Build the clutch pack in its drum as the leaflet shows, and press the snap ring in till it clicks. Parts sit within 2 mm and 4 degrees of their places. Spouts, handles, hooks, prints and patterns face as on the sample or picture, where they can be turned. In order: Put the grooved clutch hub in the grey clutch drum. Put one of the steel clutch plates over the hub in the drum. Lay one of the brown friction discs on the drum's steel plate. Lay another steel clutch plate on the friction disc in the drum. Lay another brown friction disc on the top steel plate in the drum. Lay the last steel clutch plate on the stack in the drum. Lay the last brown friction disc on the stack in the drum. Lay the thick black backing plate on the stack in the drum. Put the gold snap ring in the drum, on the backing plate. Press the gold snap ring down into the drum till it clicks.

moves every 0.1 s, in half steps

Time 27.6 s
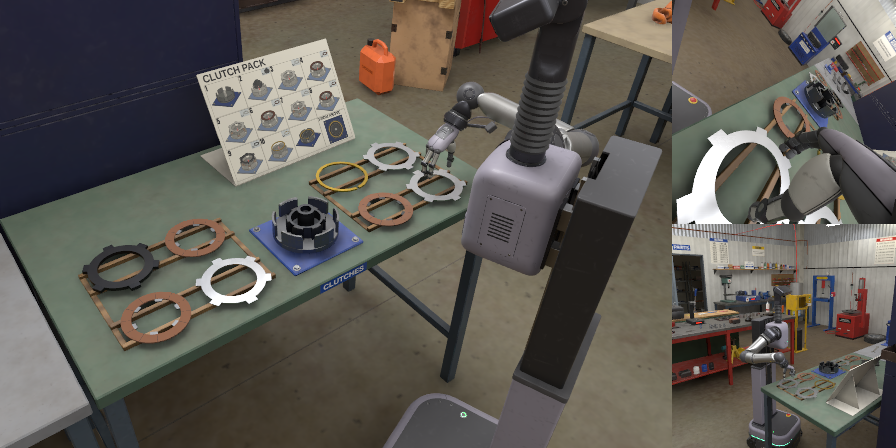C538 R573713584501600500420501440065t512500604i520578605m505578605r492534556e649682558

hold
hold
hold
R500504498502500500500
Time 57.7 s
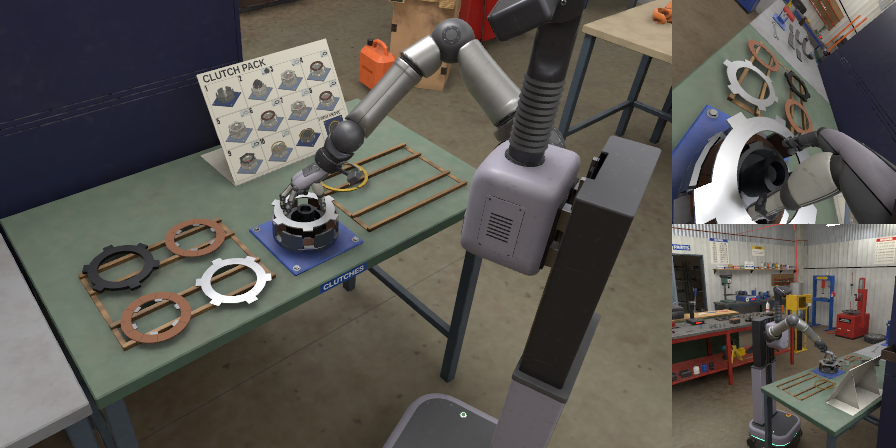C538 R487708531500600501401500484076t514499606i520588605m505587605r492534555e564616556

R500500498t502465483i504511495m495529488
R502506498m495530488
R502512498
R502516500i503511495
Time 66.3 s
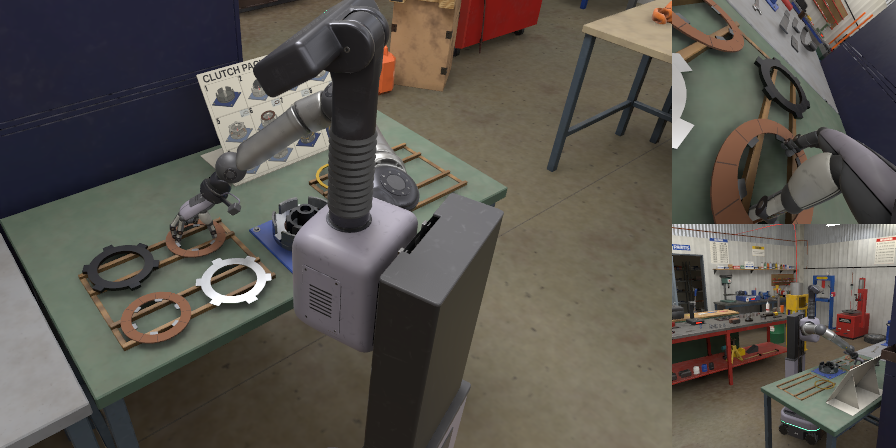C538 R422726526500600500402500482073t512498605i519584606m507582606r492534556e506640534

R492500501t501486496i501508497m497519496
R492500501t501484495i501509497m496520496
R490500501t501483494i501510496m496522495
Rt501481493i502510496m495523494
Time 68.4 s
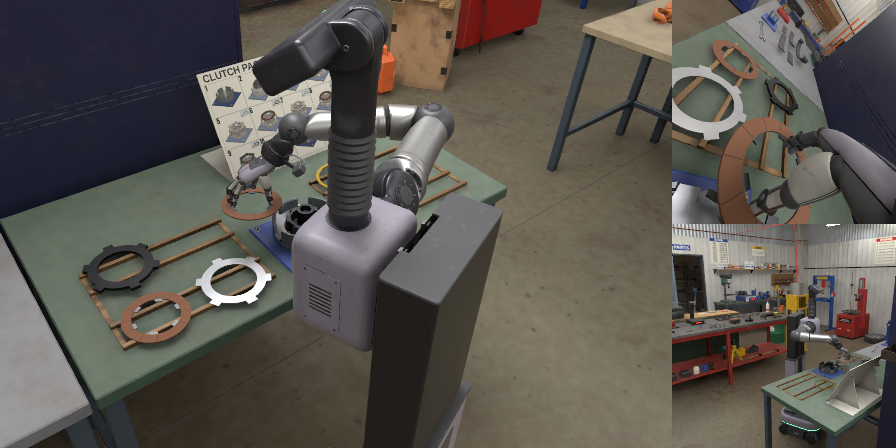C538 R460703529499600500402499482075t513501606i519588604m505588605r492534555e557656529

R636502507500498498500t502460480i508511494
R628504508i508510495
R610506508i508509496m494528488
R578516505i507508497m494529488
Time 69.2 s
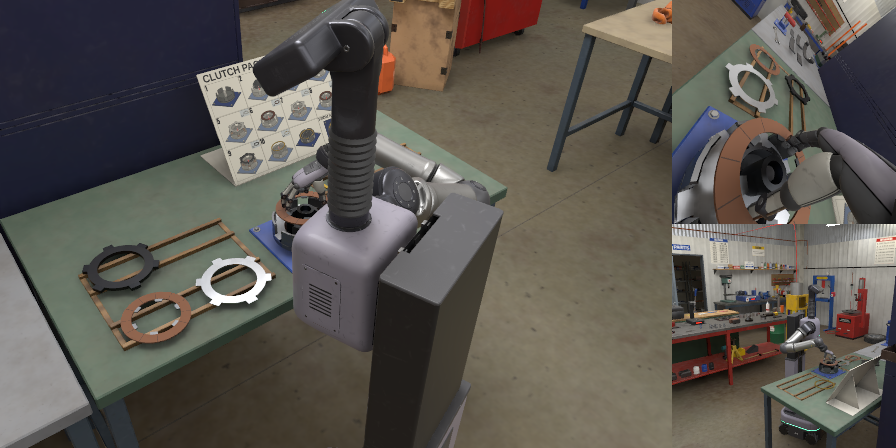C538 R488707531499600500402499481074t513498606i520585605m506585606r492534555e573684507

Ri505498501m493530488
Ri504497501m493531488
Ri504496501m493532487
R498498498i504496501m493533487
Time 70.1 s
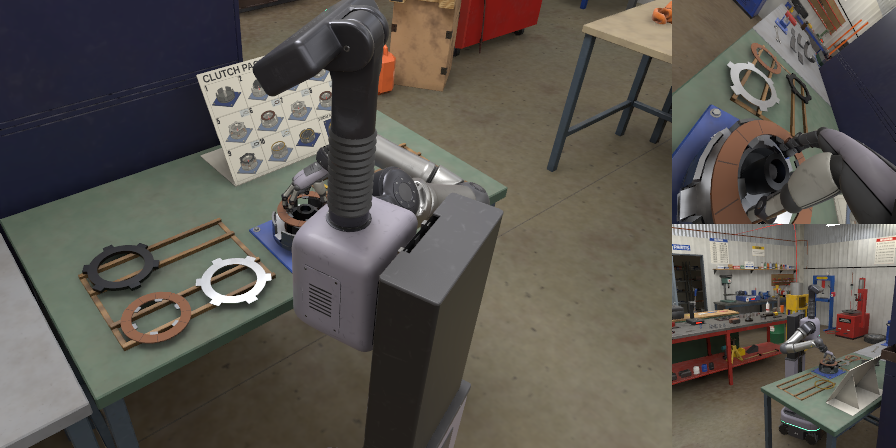C538 R488708531500600500402500481072t513496605i520579607m505583606r492534555e573685507

Rt503467483
R498498498
Rt504467483
Ri503499500
Ri503500500
hold
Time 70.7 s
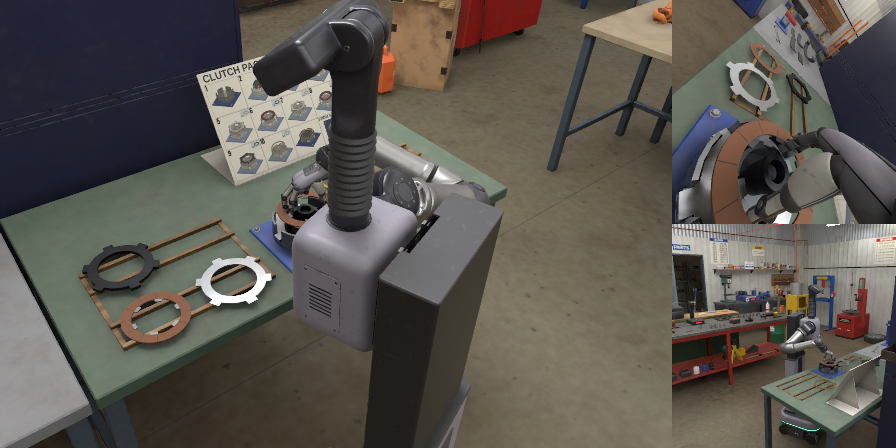C538 R488707531500600500402500481072t513496605i519578607m505583606r492534555e573685507

hold
R498506498t504465482i504502500m493537485
R498512496
R498516496500502500500i504502499m493537484
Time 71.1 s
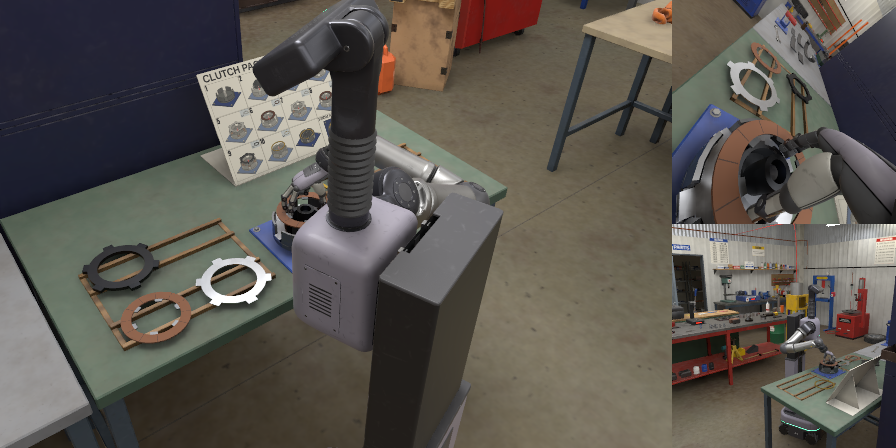C538 R488708531500600500402500481072t513497605i519579607m505584606r492534555e573685506

R496516496t501484494i502499500m497515495
R496512496t499496498i501501499m500502499
R498508498t499500500i501503500m500502500
R498502498t500510501i500499500m500496500r500500499
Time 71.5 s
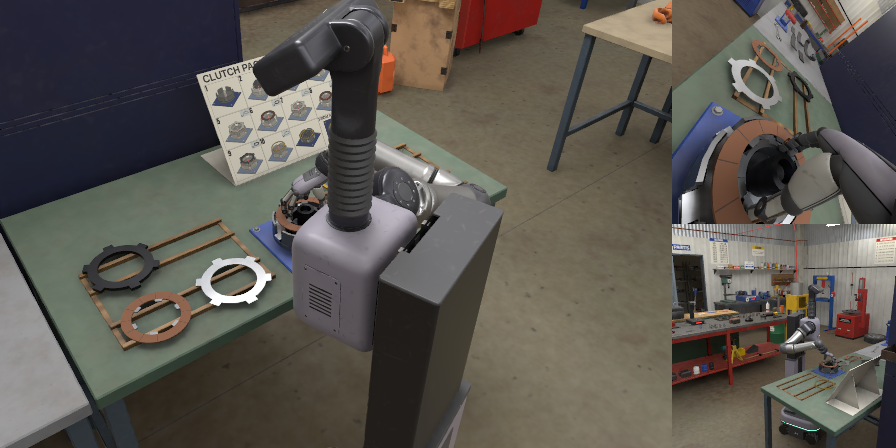C538 R487711531500600500402500482071t513498605i520579606m505584605r492534555e573685506

R498498498t500519501i500493500m500490500r500500497
R498496498t500521500i499491500m500489500
R498494500t500516499i500493500m500492500r500500498
Rt499485498i501508499m500505500r500500503
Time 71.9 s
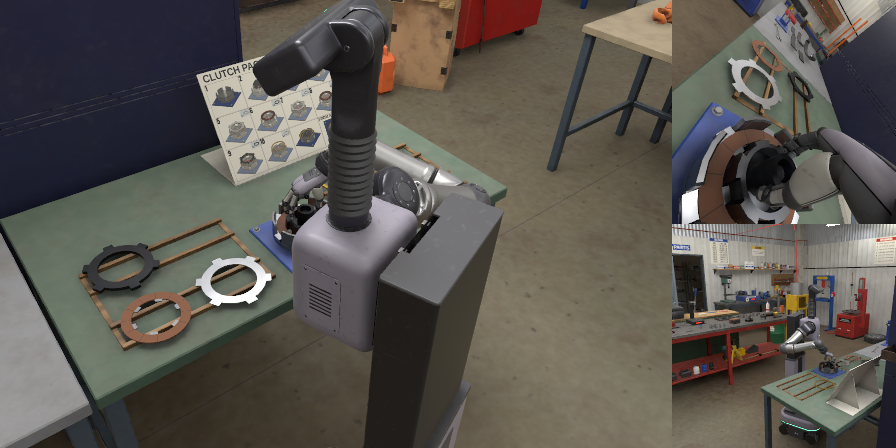C538 R487711531500600500402500482045t513516606i519572607m505574606r492534552e573685506

Rt499479499
Rt500480498i500508499
Rt500492499
Ri500501500m500500499
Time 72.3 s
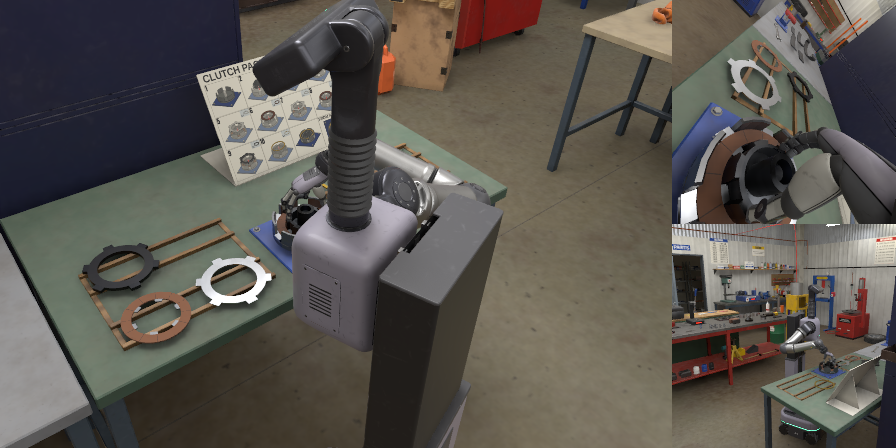C538 R487710531500600500402500482071t513497605i520580606m505580606r492534556e573685506

R498494498t500507501i500498500m500496500r500500499
R498486498t500502500i500499500m500499500r499500500
R496472498t500509501i500497500m500496500r500500499
R492462495500498500500t500498500i500501500m500501500r500500501
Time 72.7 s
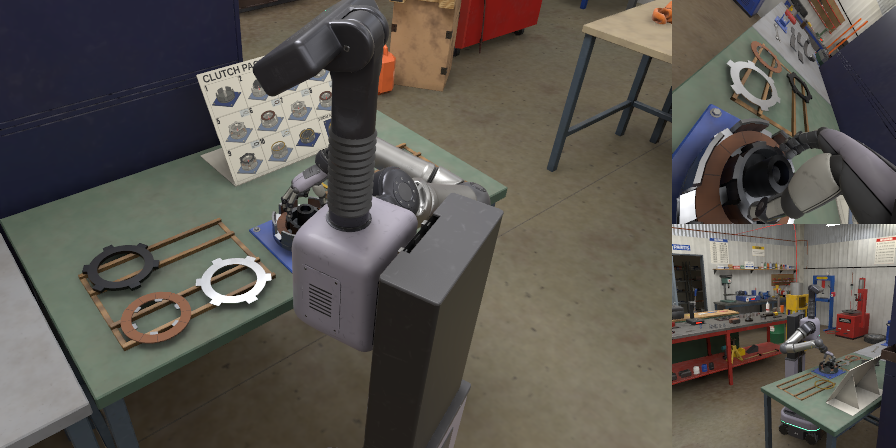C538 R487708531500600500402500482065t513501605i520579606m505578605r491534555e573685506

R479462486500494500500t500507500i500497500m500496500r500500499
R463470472500490500500t500497499i500500499m500502500r500500501
R441482453500482498500
R422492437500476498500i500501500e465448565
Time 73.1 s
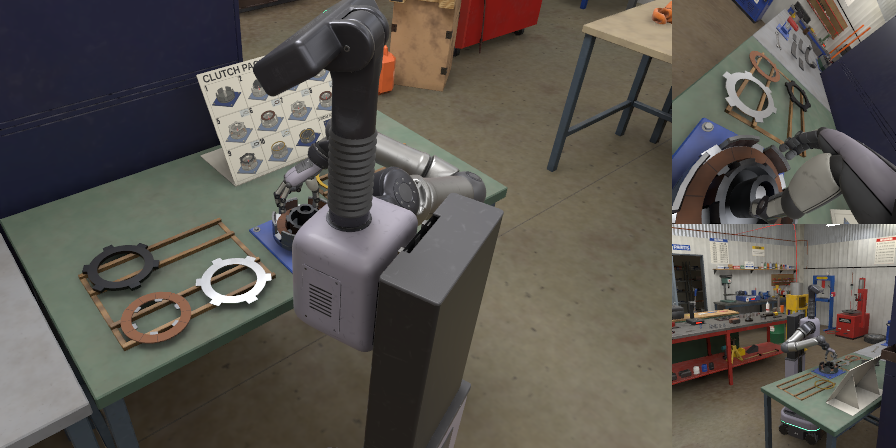C538 R483703528500600500402500478061t513503605i520577605m505577605r492534555e571680512

R412498422500472498500e447426577
R407500413500470500500
R408504405500470500500
R410510404500470500500
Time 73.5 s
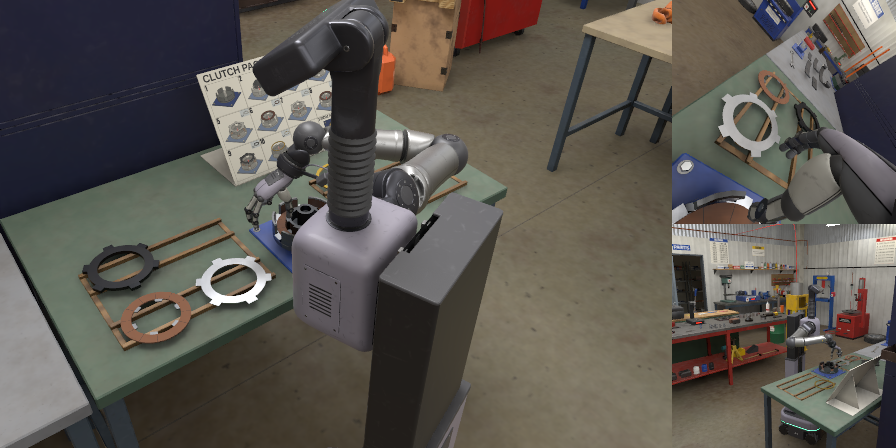C538 R467703513501600500408501460066t512500604i520578605m505579605r492534556e560663526

R414526402500470500500
R420540403500472500500e341352533
R432550408500474500500
R444548421498478502500
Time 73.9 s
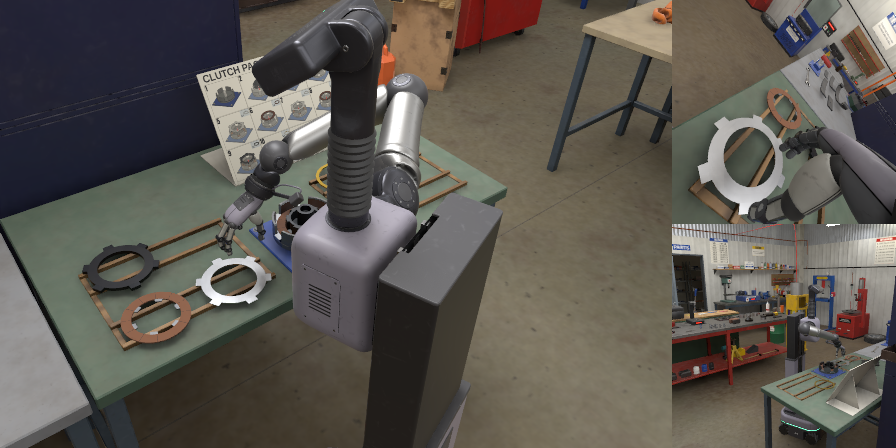C538 R453708498502600502416503446066t512500604i520578606m505579605r492534556e535635533

R464536444
R480520466500492502500
R492508483500496502500
hold
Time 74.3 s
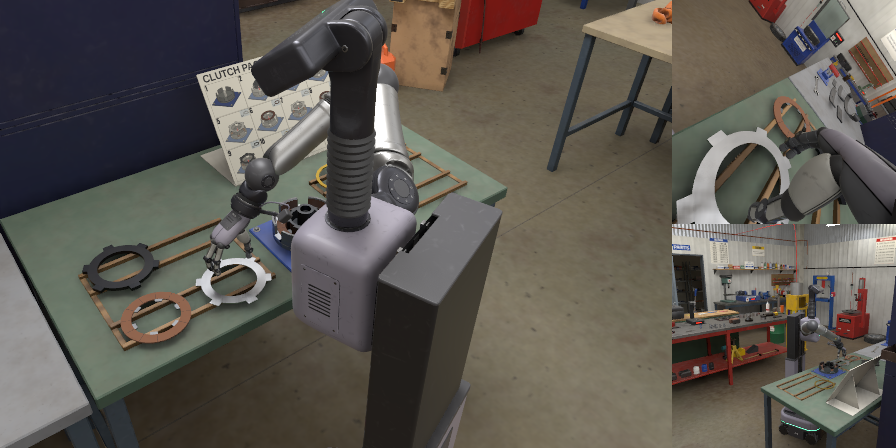C538 R449713490502600501420502440066t512500604i520578606m505579605r492534556e523632533

hold
hold
R500504498
R500510498
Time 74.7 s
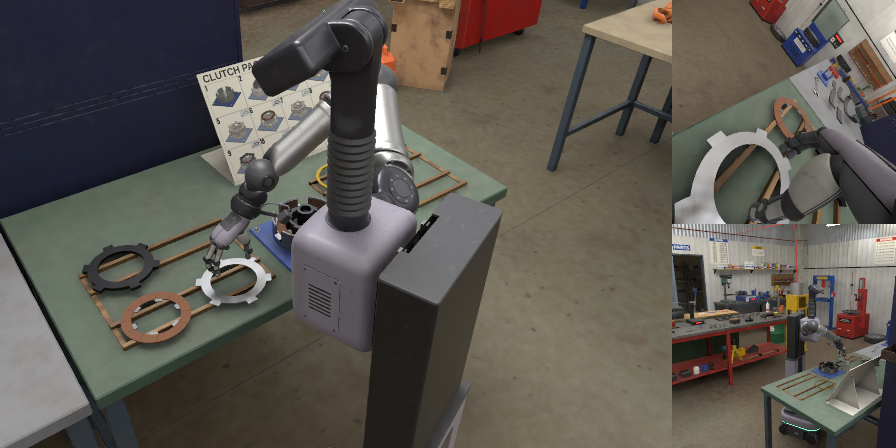C538 R449714490501600501420501440066t512500604i520578605m505579605r492534556e523632533

R502528500
R502542500
R502554500
R500556498e466516502
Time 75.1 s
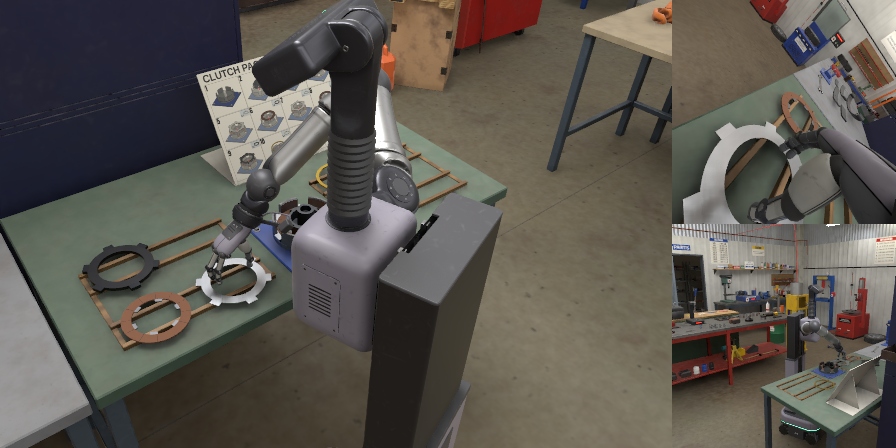C538 R449721490501600501420502440066t512500604i520578606m505579605r492534556e519633534

R500544498e475516503
R500528498t500496500i500504500m500504500
R498512498t500489499i500511499m500511500
hold
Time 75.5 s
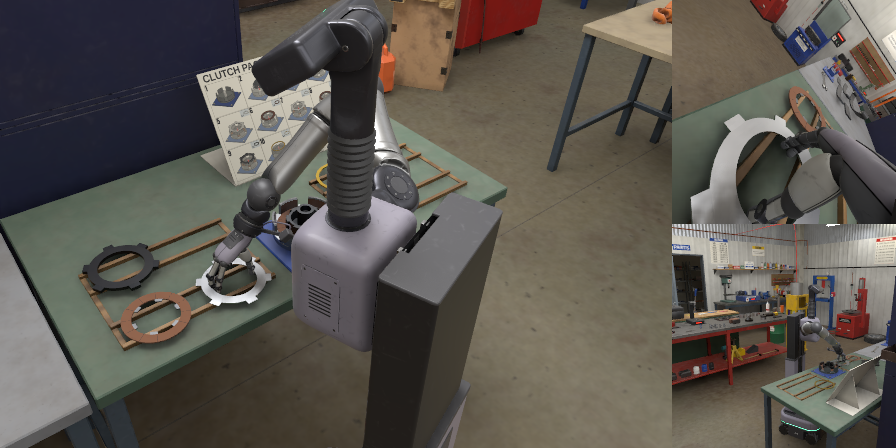C538 R449726490501600501420501440075t512497605i520586605m505582606r492534556e516635534

R496500496m500509500
Rt501490497m500509499
R496500496t501488497i500504499m500510499
R496500496t501487496m500511498
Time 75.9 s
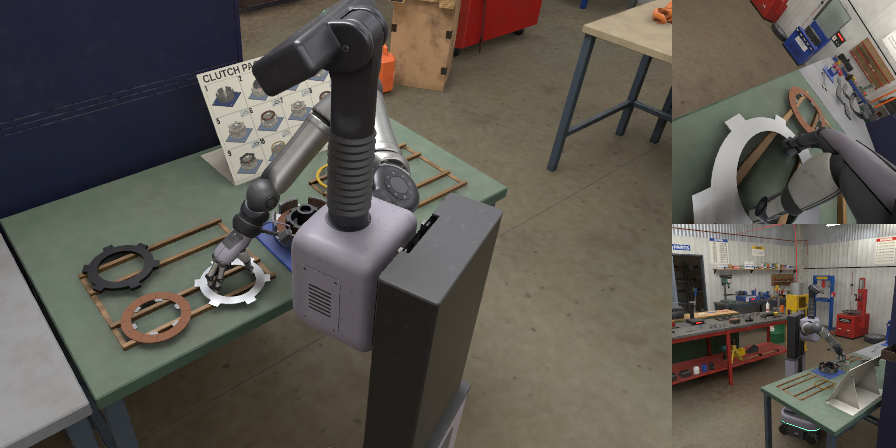C538 R449726490501600501420501440075t512498605i520587605m505584606r492534556e515635534

R496500496t501485495i500504498m500512497
R496500496t501484494i501505498m500513497
R496496498t502482494m500514497
R498488498t503481493m500516497
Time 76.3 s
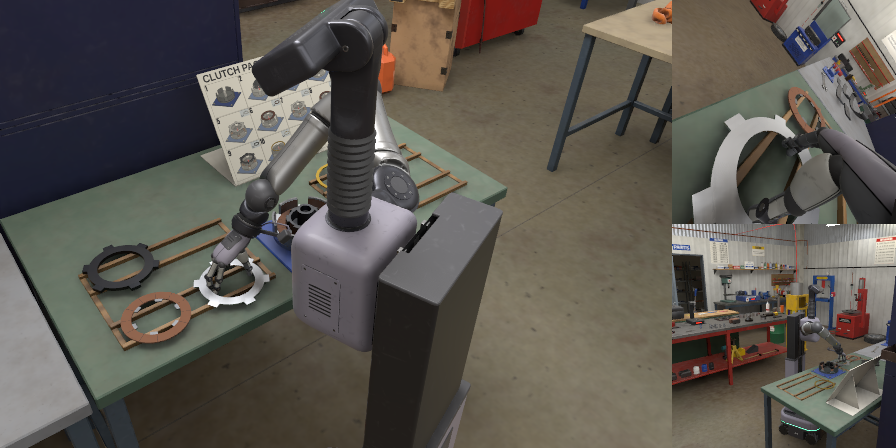C538 R448726490501600501420501440075t512498605i520587605m506584606r492534556e515635534

R498468498t503479492i500506498m499517496
R500444498t502478491m499517495
R504420504500502500500t501478491i501508497m498518495
R511406513500506500500t501478491e577490498
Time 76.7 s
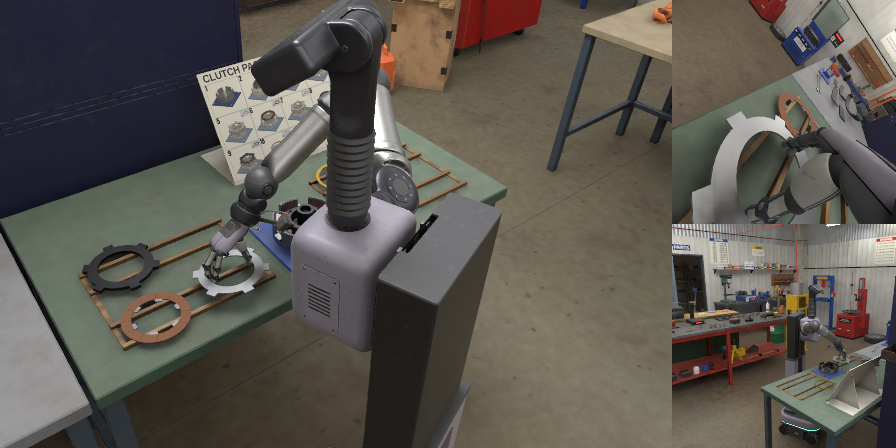C538 R448716490501600501420501440076t514496605i519586605m506585606r492534556e519632533

R526408535500512500500t501477490i501509496m498520494
R546422559500518500500t502476489i501510496m498521494
R564446579500524500500t502475489m498521494
R576468591500528500500t499474488i501510496m498522494
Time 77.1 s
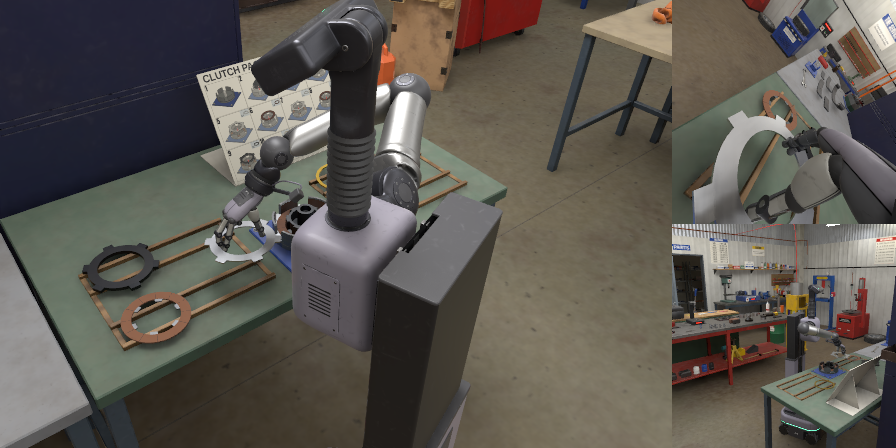C538 R455704499501600501415501448076t515497605i519587605m506585606r492534556e540636533

R579486589500530500500t498473487m498522493e647688460
R579496585498530500500t500472487i502511496m498523493e619706439
R583500586500532500500t501471486i502511495m497524492e591686420
R593502591500534498500t502469485i502512495
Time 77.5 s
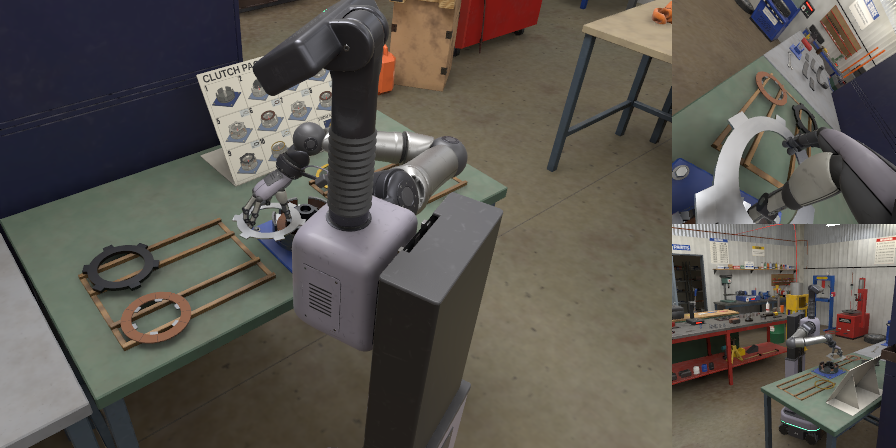C538 R470703516499600500406499465077t512498605i519587605m506586606r492534556e562668524

R599502589500534498500t501468484m497524492
R596504579500532498500i502512495m497525491
R580510561500526498500
R554520540502518498500i503513494m497526490e519536452
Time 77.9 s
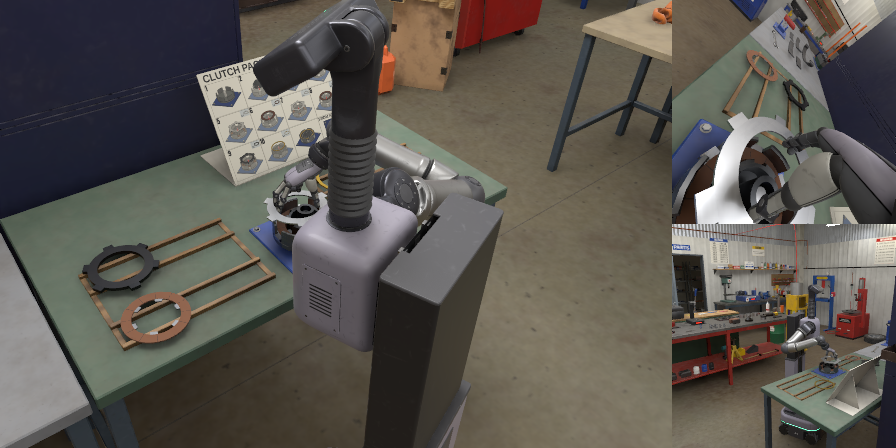C538 R485704529499600499402499482077t512498606i519587605m506587606r492534556e571683510

R530524523t502469485i503511495m497524491
R511522509m497524491
R504516502500502498500t502467484
Ri504510495
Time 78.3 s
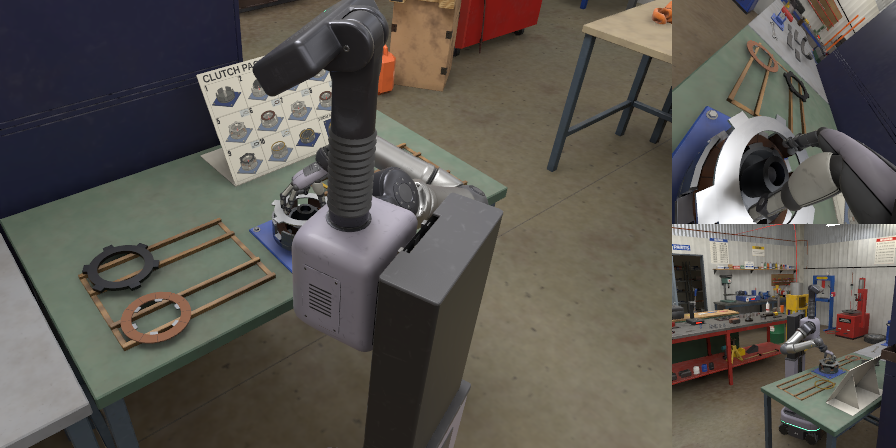C538 R487707531500600500401500484077t512498606i519588605m506587605r492534556e573686506

hold
Rt502467484m497525491
hold
Rt502467483m496525491
Rt503465482i504512495m496527490
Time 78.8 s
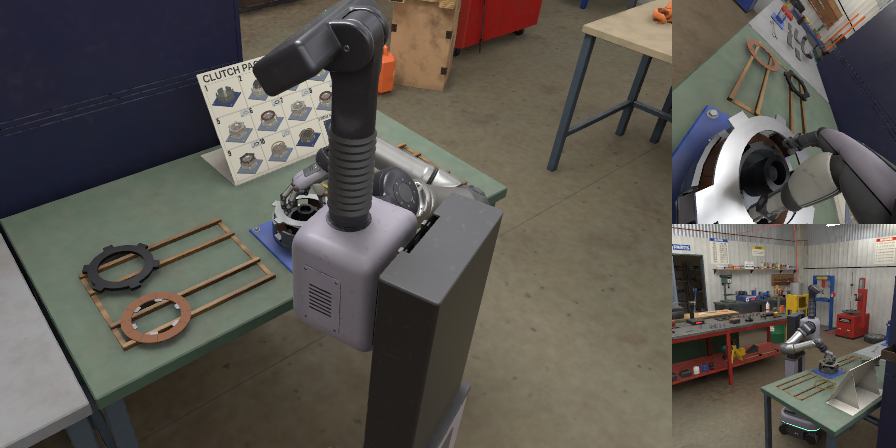C538 R487708531500600500401500485077t512498606i520588605m506587605r492534556e573686506

R498502498
R496508500t502464481m495528489
R496514500t502464481i504512494m495528489
R496516500500502500500t501480493i502503499m497513496
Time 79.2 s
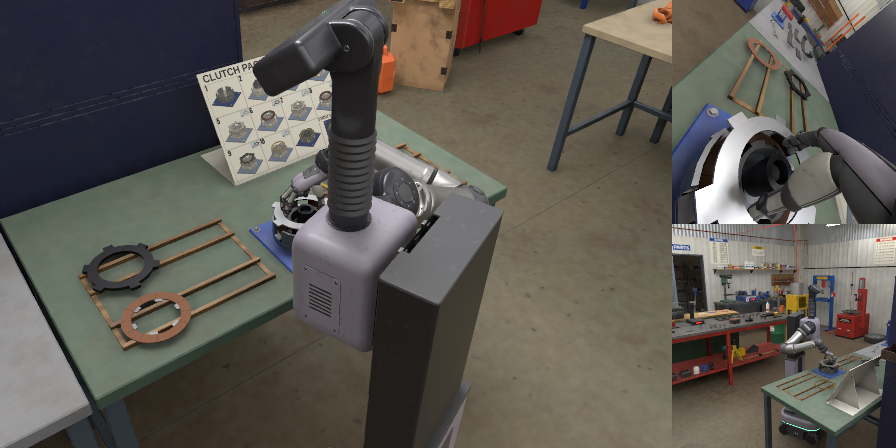C538 R487709531500600500401500485077t513498606i520588604m506587605r492534556e573686506

R498512498t500494498i501495501m499500500
R498506498t500498499i500494501m500497500
Rt500500499i500494501m500495500
R500498500t500505501m500496500r500500499
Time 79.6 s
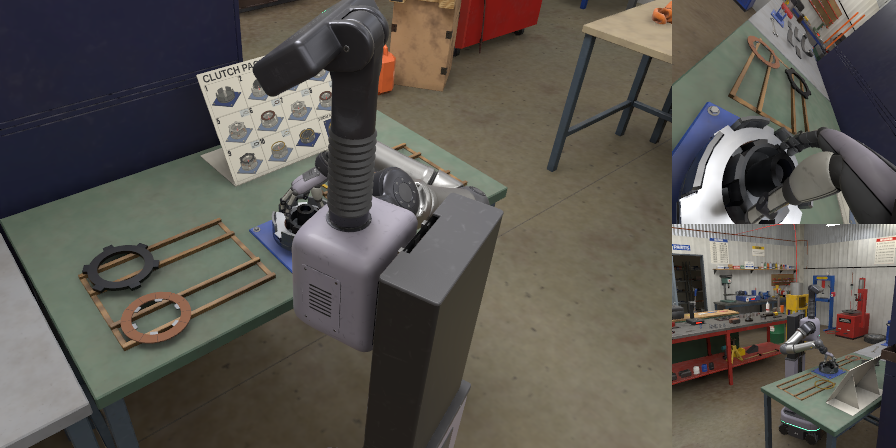C538 R487711531500600500401500486075t513496605i520582605m505584605r492534556e573687505

R500496500t500514502i499494501m500494500r500500497
Rt500496500i500499500m500499500r500500499
R498496498t500495499m500499500
Rt500503500i500497500m500495500r500500499
